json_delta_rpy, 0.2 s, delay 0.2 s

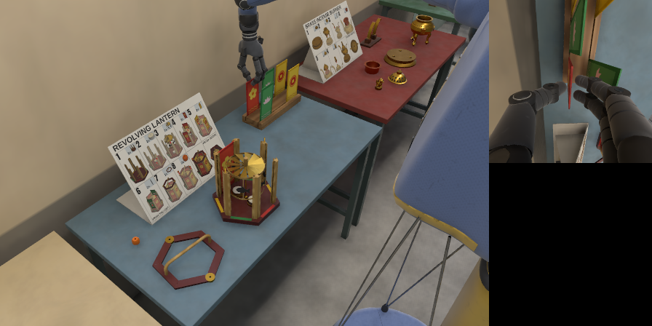R 966 -346 196, -8 0 -100, -100 0 8, 13, tips 0 -19 176, 15 17 178, -15 16 178. Base. Camera -2 899 1078, 48 -59 -65, -78 -63 0

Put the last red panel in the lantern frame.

{"arm": {"grip": 0.01, "thumb": {"thumb_x": 0.0, "thumb_y": 1.8, "thumb_z": 0.0}, "index": {"index_x": 0.0, "index_y": -1.9, "index_z": 0.1}, "middle": {"middle_x": 0.0, "middle_y": -2.3, "middle_z": 0.0}}}
